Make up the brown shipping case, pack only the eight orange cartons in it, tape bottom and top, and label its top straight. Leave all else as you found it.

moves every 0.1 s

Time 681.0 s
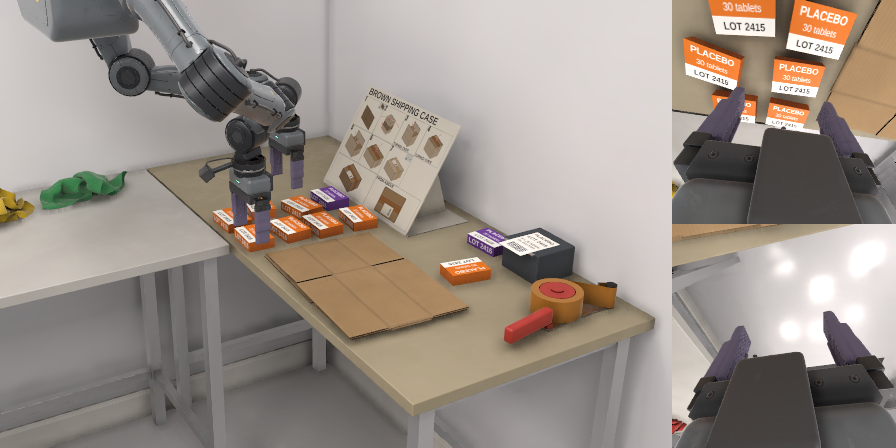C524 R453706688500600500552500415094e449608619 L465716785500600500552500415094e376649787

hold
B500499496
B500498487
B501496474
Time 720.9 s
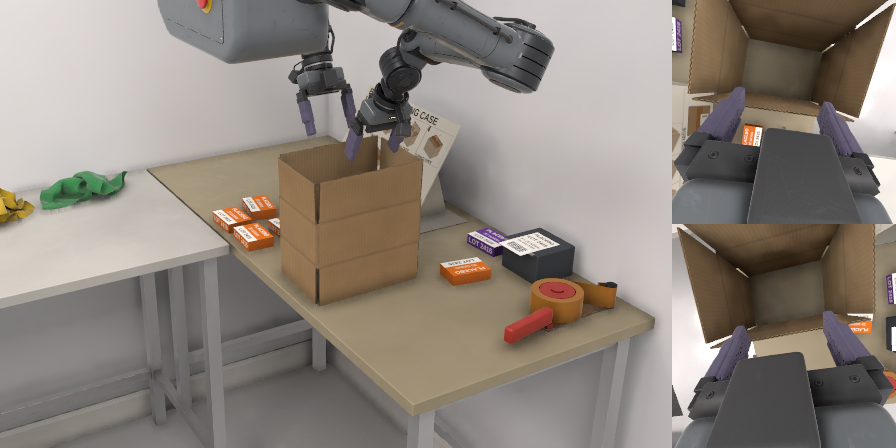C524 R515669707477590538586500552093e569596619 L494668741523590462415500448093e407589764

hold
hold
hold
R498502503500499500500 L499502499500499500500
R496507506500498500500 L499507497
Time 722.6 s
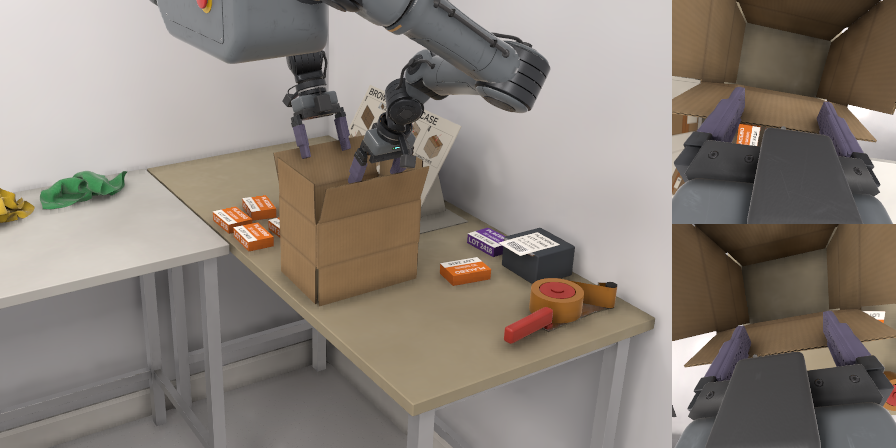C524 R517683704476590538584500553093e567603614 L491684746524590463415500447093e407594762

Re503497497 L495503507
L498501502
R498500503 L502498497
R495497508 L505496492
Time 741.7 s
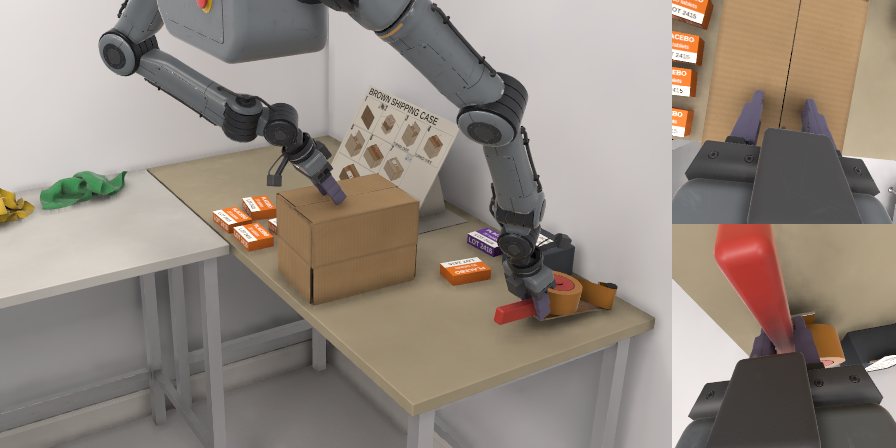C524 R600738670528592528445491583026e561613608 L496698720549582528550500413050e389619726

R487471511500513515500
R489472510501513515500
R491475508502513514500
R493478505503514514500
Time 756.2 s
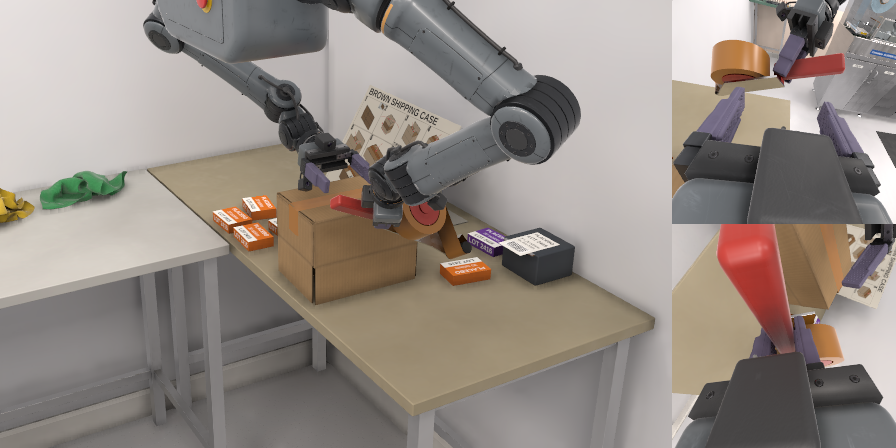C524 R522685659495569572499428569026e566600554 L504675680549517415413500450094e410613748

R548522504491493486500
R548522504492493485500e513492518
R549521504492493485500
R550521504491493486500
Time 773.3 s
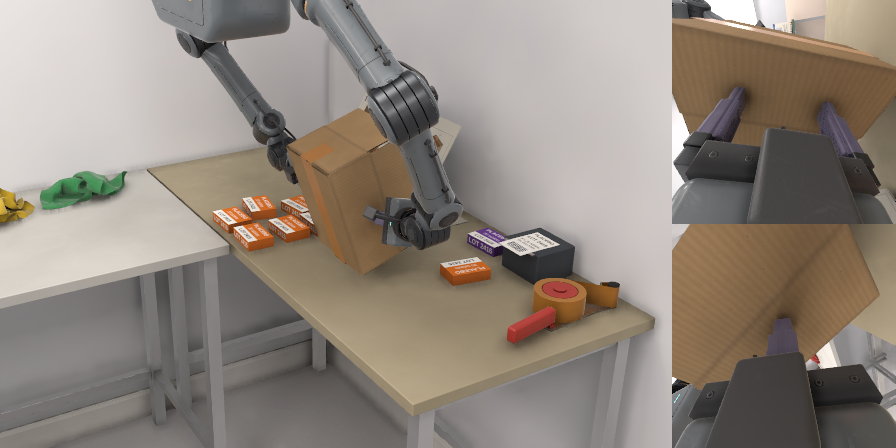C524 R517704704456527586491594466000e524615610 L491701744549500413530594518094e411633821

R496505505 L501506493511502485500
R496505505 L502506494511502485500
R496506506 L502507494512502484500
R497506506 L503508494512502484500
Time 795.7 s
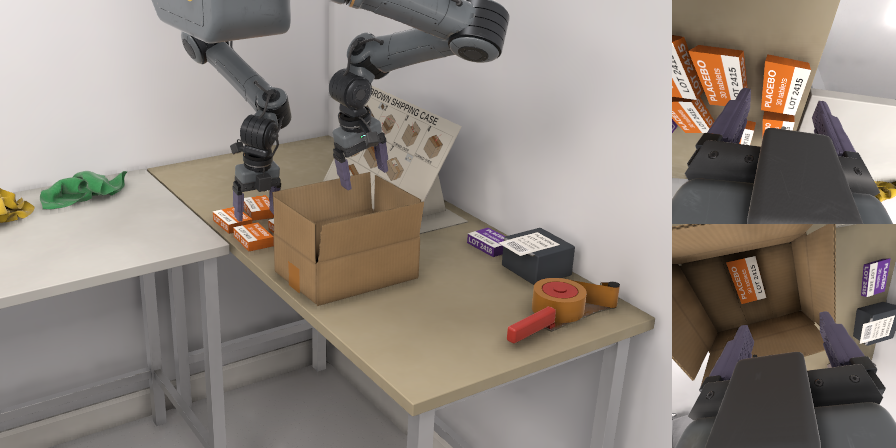C524 R515690724516597520582476551092e562596669 L448729762493599512412500452080e414636818

R546500480e504477440
R547500479e499478446
R547500479e495480452
R546501479e492483459
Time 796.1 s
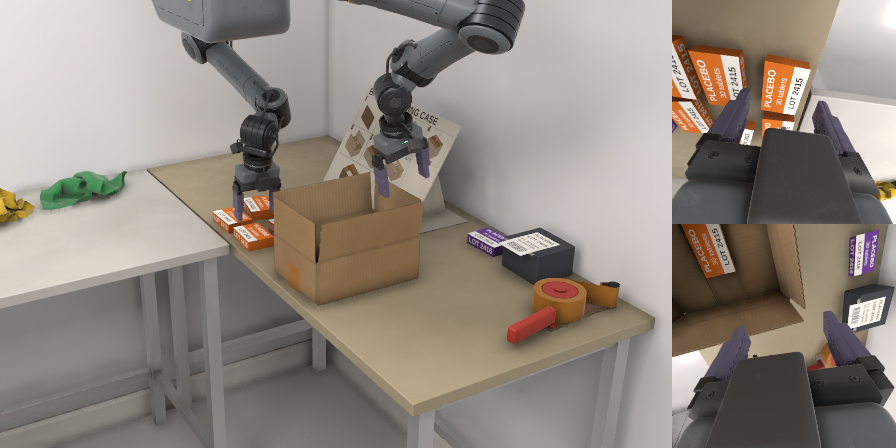C524 R536690715516597520583476551094e562586645 L448729762493599512412500452080e414636818

R544503480
R542506481
R534511484499505504500
R524515488498510508500
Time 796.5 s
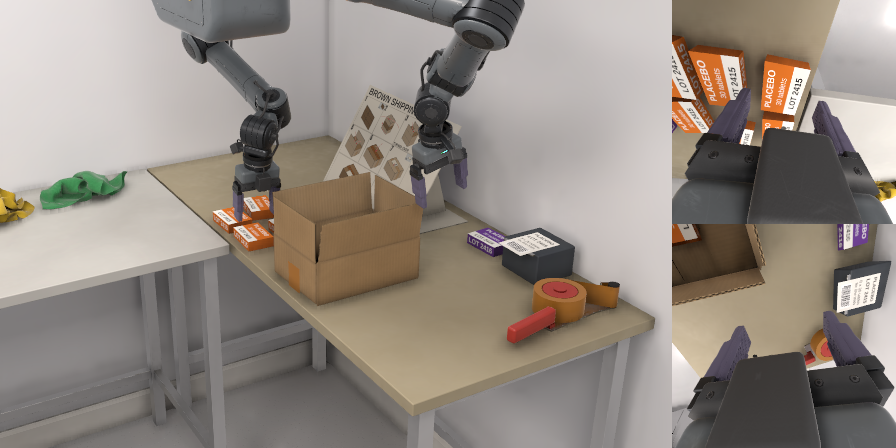C524 R552692708515597520583477550094e559582633 L448729762493599512412500452080e414636818

R519519490498513510500
R517522490498514511500
R516523491498514511500
R515521492498512510500
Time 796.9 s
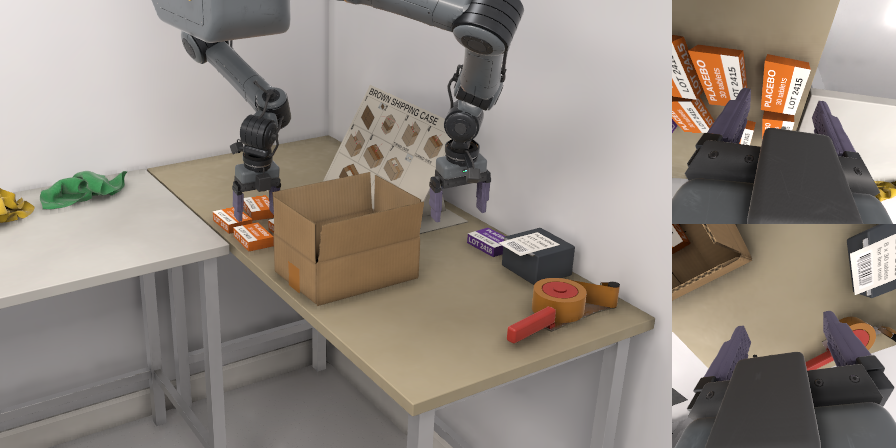C524 R562702703501599514595495531094e559585636 L448729762493599512412500452080e414636818

R509513495499507506500
hold
hold
hold
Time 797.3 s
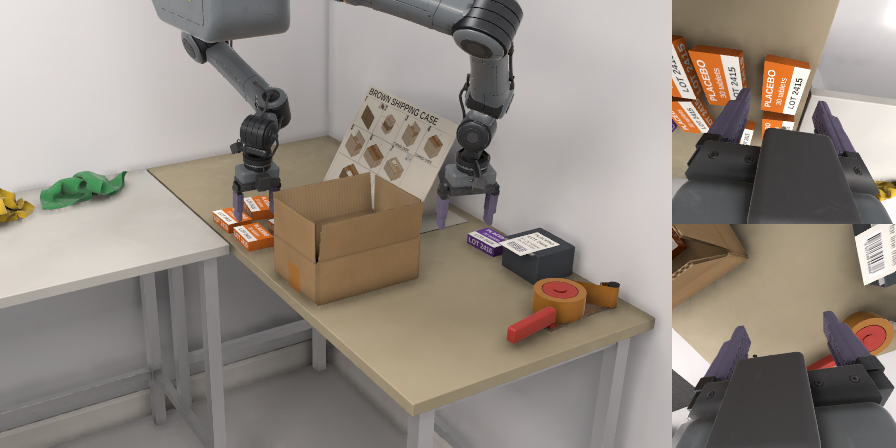C524 R564706702496599513597500525094e559587637 L448729762493599512412500452080e414636818

hold
R500497500e501494502 L500501500e503496501
R500492500e501490502 Le505491502
R501488501e500487500 Le505487501
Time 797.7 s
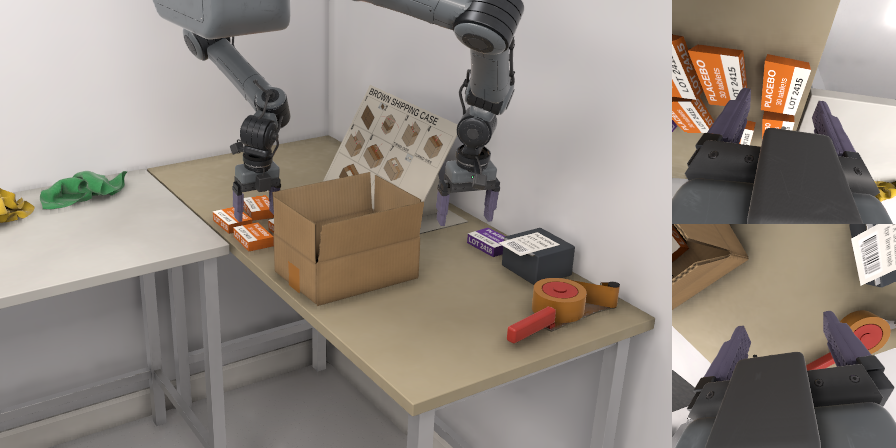C524 R565703702497599513597500525094e560585637 L448729762493599512412500452080e416634818

R500486500e500486500 Le505485500
R499485500e500484500 Le506485500
R499486500e500485500 Le505486499
R500489500e500488500 Le504488499
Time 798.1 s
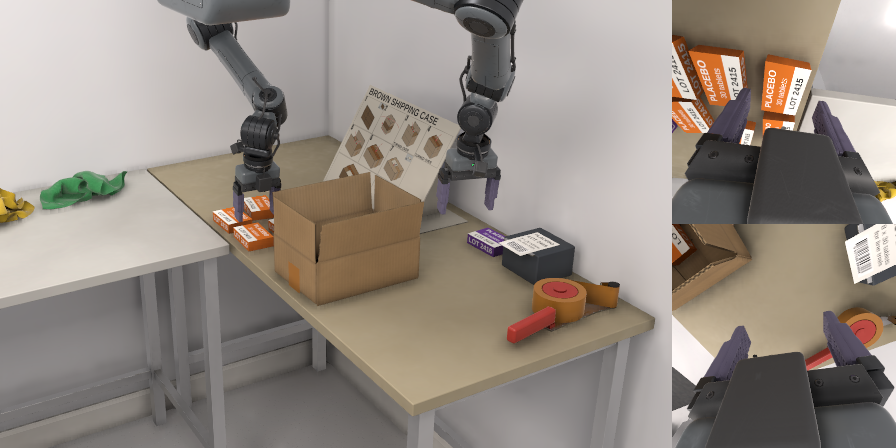C524 R564697702497599513597500525094e560578637 L448729762493599512412500452080e418628818

R500493500e500492500 L500499500
R500497500
hold
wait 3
L499500500 B500499499
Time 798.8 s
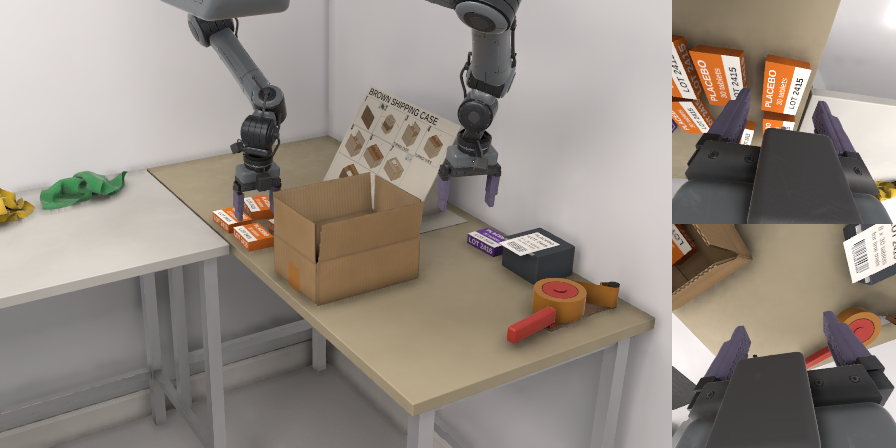C524 R564696702496599513597500525094e560576638 L448729762493599512412500452080e419626818

L499500501 B499499498
L499500502500499500500 B498499496
L498500503 B498499494
L498500503500499500500 B498498493
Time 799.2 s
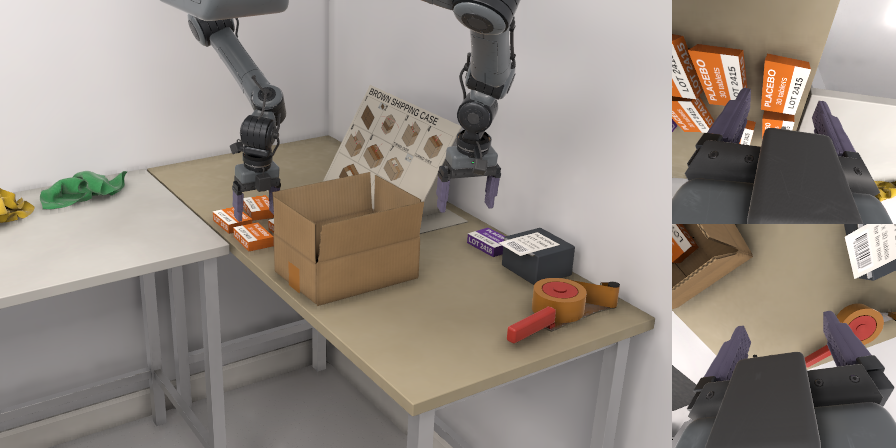C524 R564696699497599513597500524094e559576635 L448729762493599512412500452080e419625818

L499500504500498500500 B497497491
L498500505500497500500 B496497490
L497500505 B496497489
L497500506500498500500 B496497487
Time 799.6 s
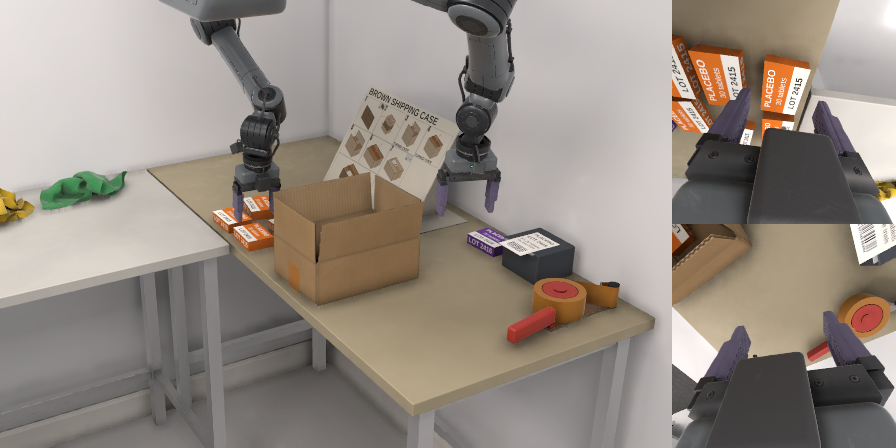C524 R563696695497599513598500521094e556576630 L448729762493599512412500452080e420625818

L498500507500497500500 B495496486
L496500507500496500500 B494496485
L495500508500496500500 B494496483
L496500509500497500500 B494495482
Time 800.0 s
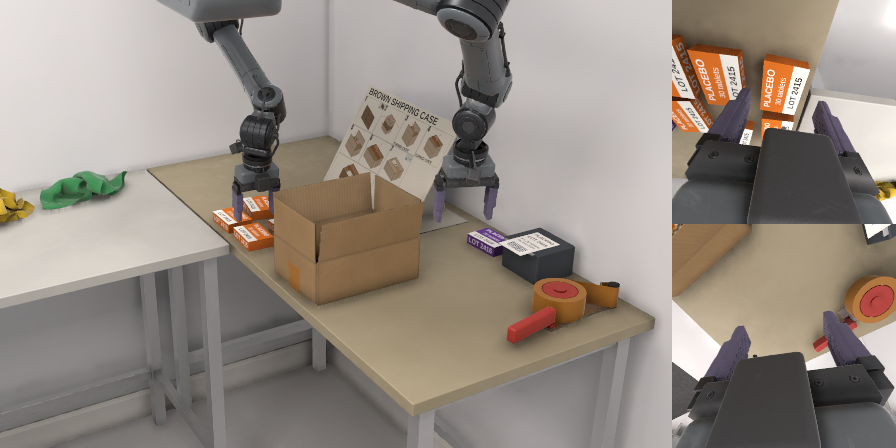C524 R561696685498599514599500516094e550576622 L448729762493599512412500452080e422623818

L497500509500496500500 B493495481
L496500509500496500500 B493495480
L495500510500496500500 B493495480
L496500511500496500500 B493494479
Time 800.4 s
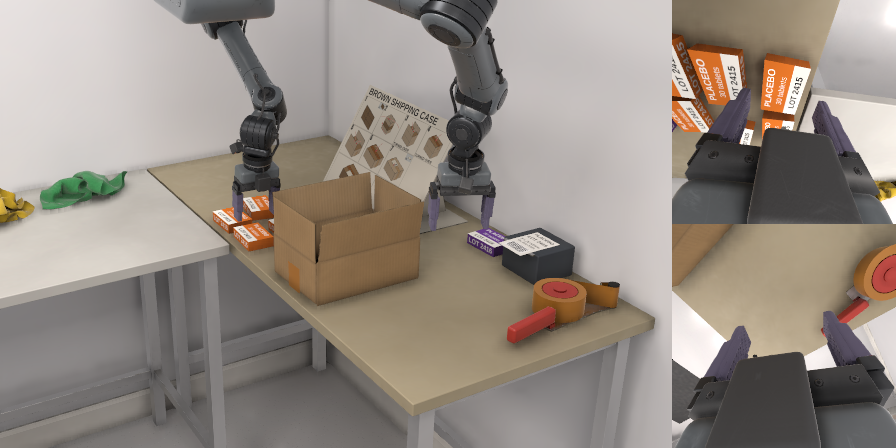C524 R558696674498599514600500510094e543576611 L448729763493599512412500452080e425621818

L495500510500496500500 B492494478
L495500510500495500500 B492494477
L494500511500495500500 B492494477
L495500511500496500500 B492494477
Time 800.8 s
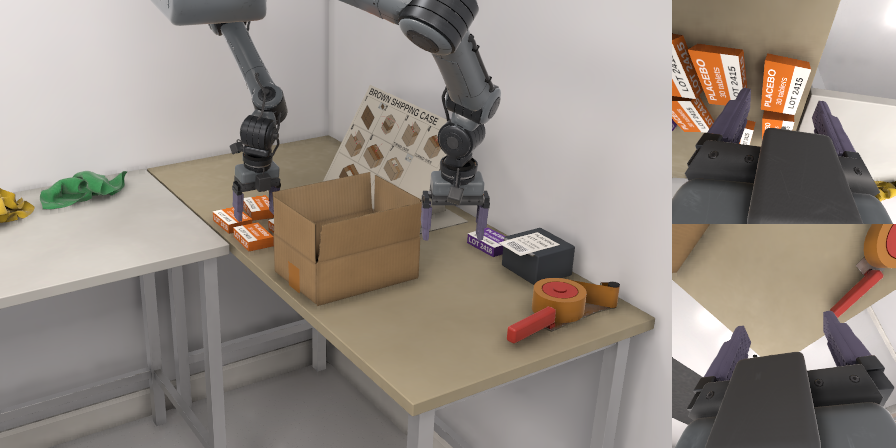C524 R553696662499599514600500503094e535576600 L448729762493599512412500452080e428619818

L495500512500496500500 B491494477
L495500512500495500500 B491494476
L494500512500495500500 B492493476
L495500511500495500500 B492493476
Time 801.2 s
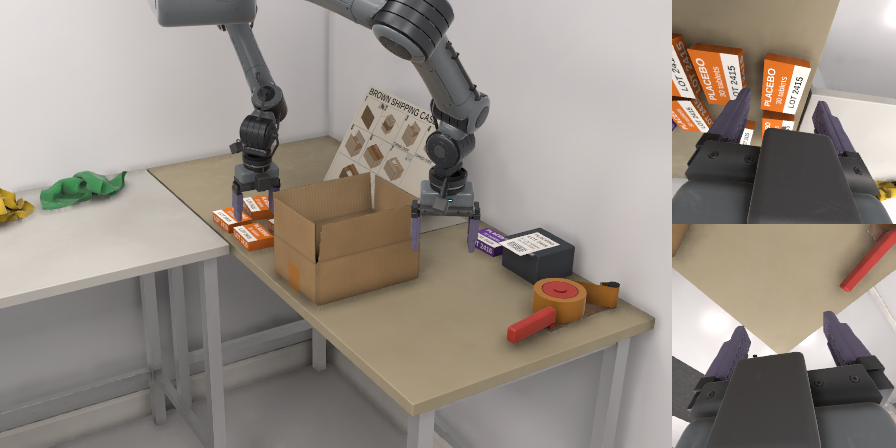C524 R547696649500599514600500495094e524576589 L448729763493599512412500452080e431616817

L495500511500495500500 B491494476
L494500511500495500500e497492507 B491494476
L494500511500496500500 B492494477
L496500510500496500500 B493494478
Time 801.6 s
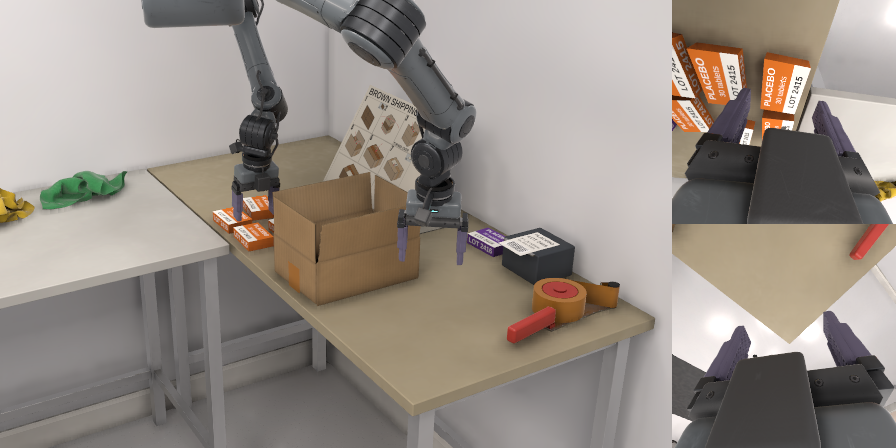C524 R541695637502599514599500488094e513576579 L448729763493599512412500452080e435613816

L495500511500495500500 B493494478
L495499511500496500500 B492494479
L496500509500496500500 B492495479
L496500509500496500500 B493495480
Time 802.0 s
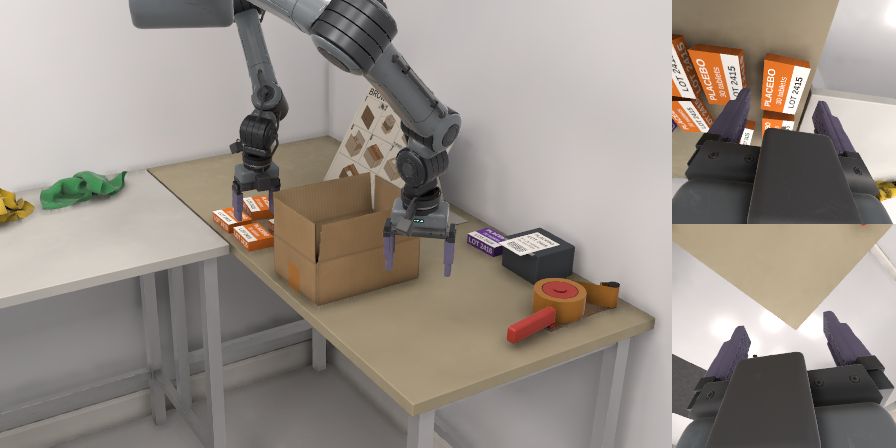C524 R534696626502599514598500481094e503576570 L448729762493599512412500452080e439610815

R500500500 L496500510500496500500 B494495481
L496500509500497500500 B494495483
L496500508500497500500 B494496484
L497500507500497500500 B494496485
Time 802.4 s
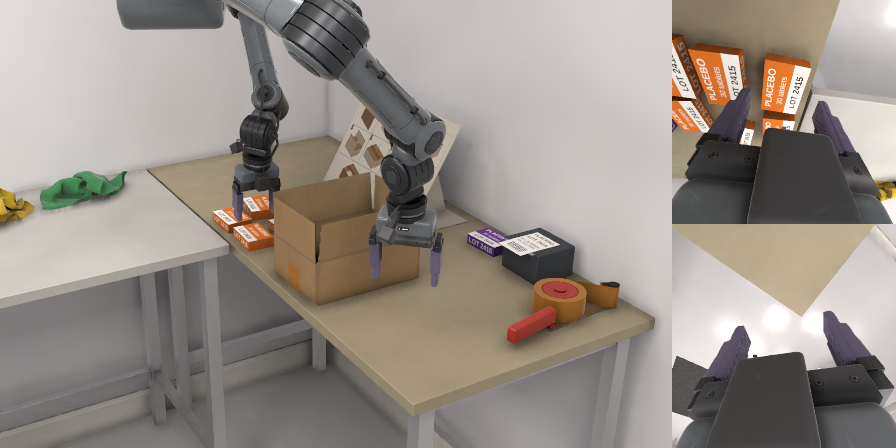C524 R528695618503599513597500476094e494576564 L448729763493599512412500452080e441608814

L497500507500497500500 B495496485
L497500506500497500500 B496496487
L498500506500498500500 B496497489
L498500505500498500500 B496498490
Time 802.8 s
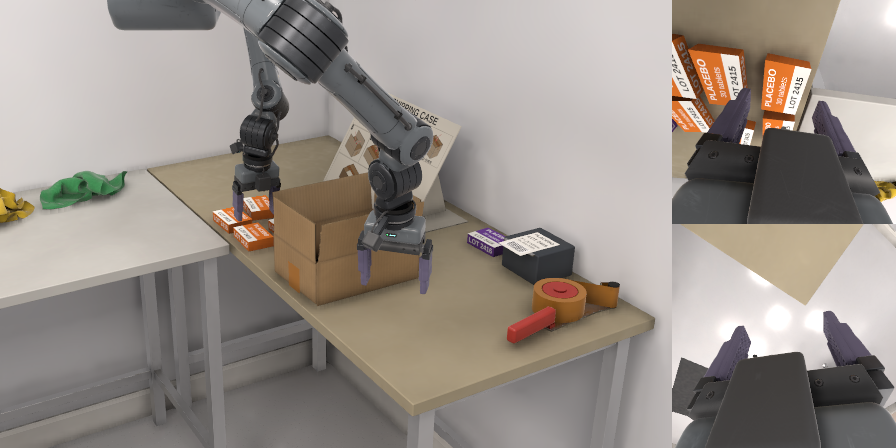C524 R523695612504599513596500472094e487576559 L448729763493599512412500452080e443607812

L497500504500498500500 B497498491
L499500503 B498498493
L500500503500499500500 B498498494
L499500503 B498499496
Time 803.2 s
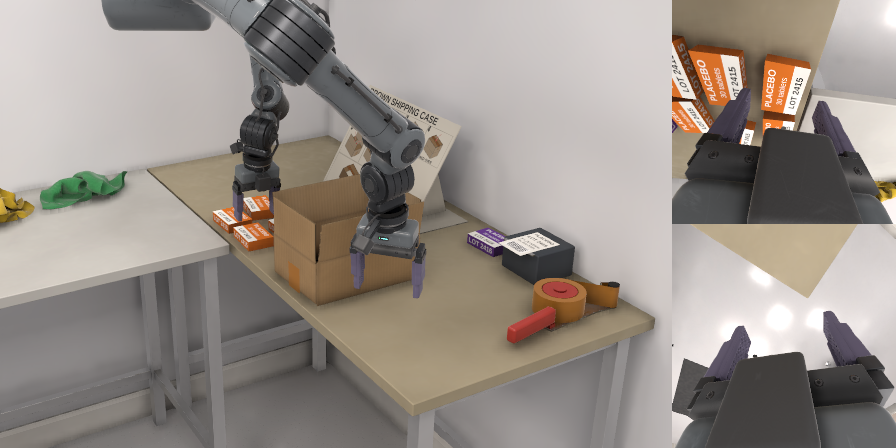C524 R520695609504599513595500470094e483576557 L448729763493599512412500452080e445606812

B499499498
hold
hold
hold
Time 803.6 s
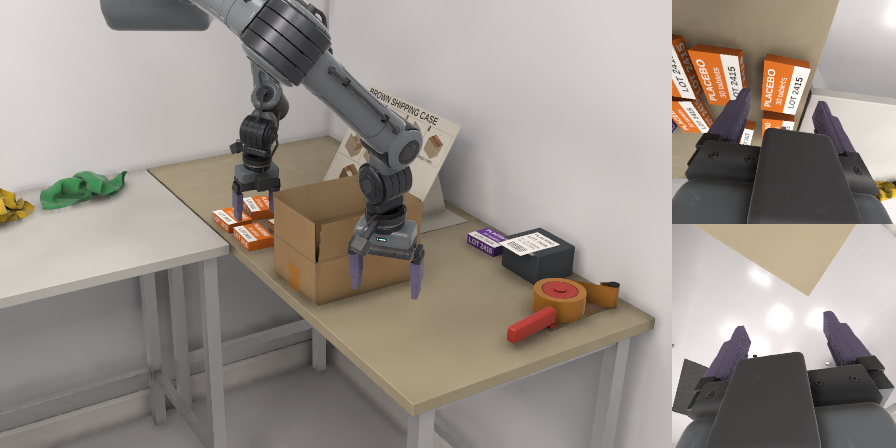C524 R520695608504599513595500469094e482576556 L448729762493599512412500452080e445606812

hold
hold
Le495501500
Le485503501
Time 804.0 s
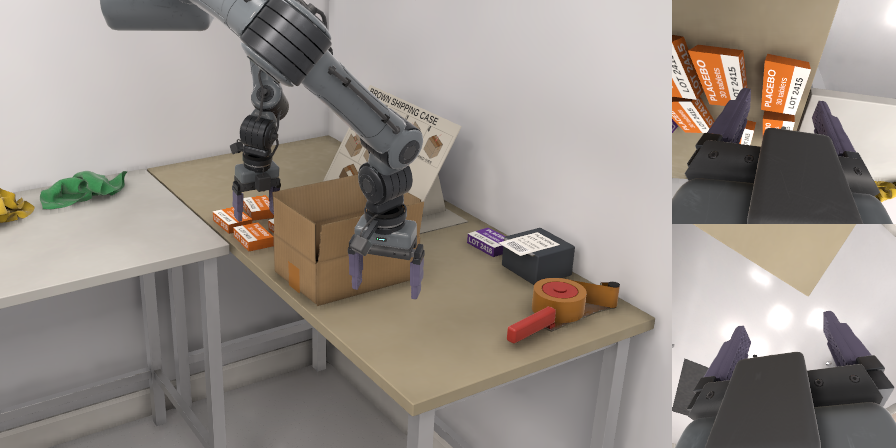C524 R520695608504599513595500469094e482576556 L448729762493599512412500452080e444606812

Le479504501
Le478505500
Le477505499
Le477505498
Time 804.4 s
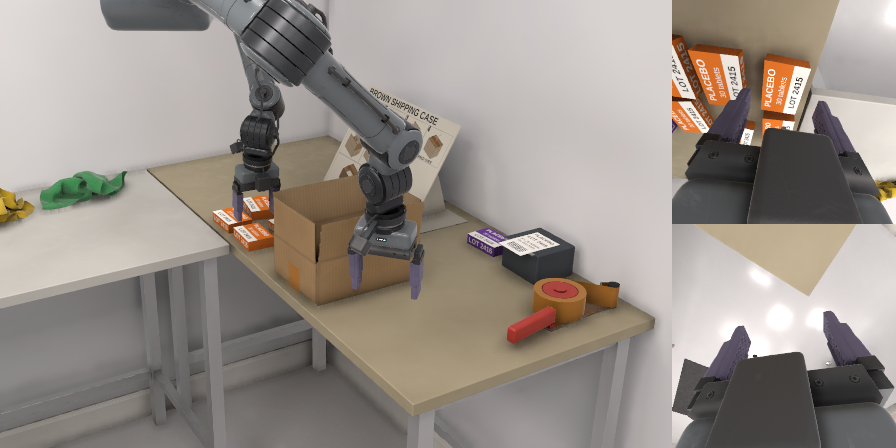C524 R520695608504599513595500469094e482576556 L448729762493599512412500452080e434608812

Le477505498
Le477505497
Le476505495
Le476505494
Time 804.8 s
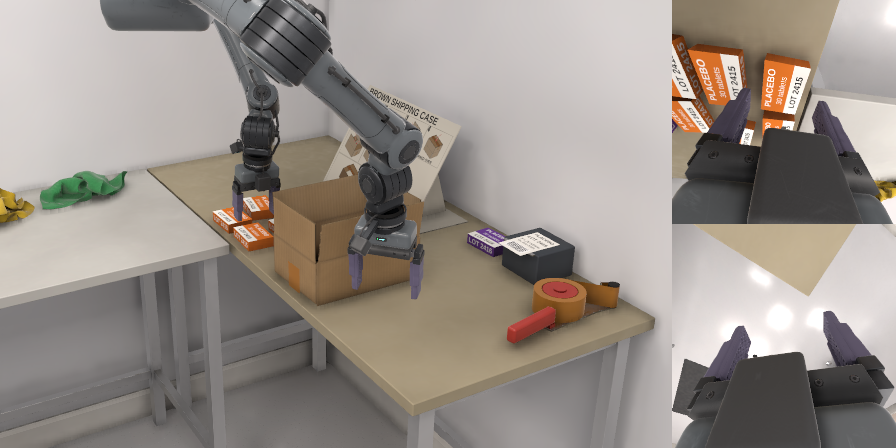C524 R520695608504599513595500469094e482576556 L448729762493599512412500452080e424610810

Le475505493
Le475505491
Le475505490
Le474506488
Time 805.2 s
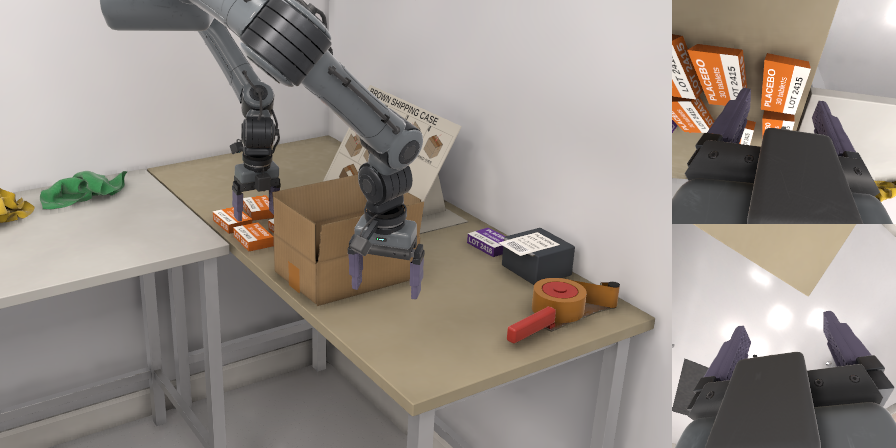C524 R520696608504599513595500469094e482576556 L448729763493599512412500452080e413613806

Le475506487
hold
hold
hold
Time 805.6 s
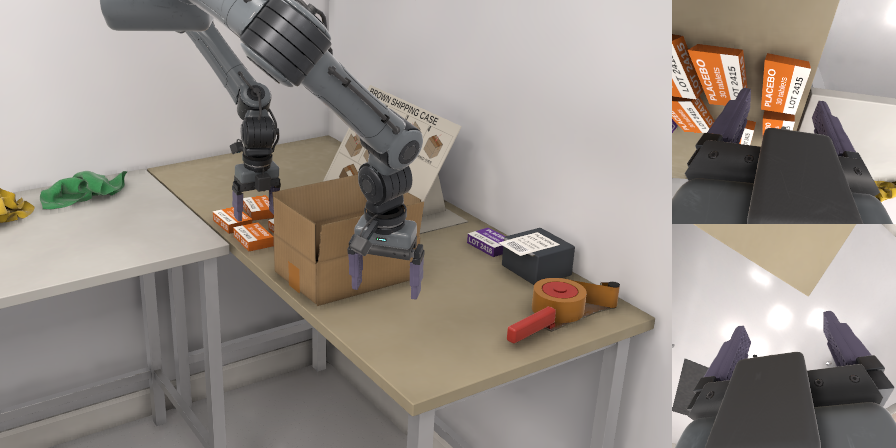C524 R520695608504599513595500469094e482576556 L448729763493599512412500452080e406614802

hold
L500518500
L501535499
L502532498
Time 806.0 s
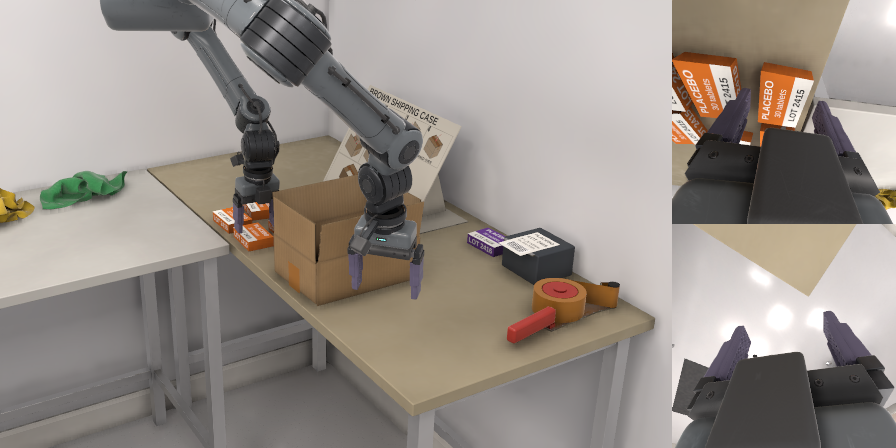C524 R520696608504599513595500469094e482576556 L448739762493599512412500452080e408618799

L501521500
L500517501
L500516500
L500510499
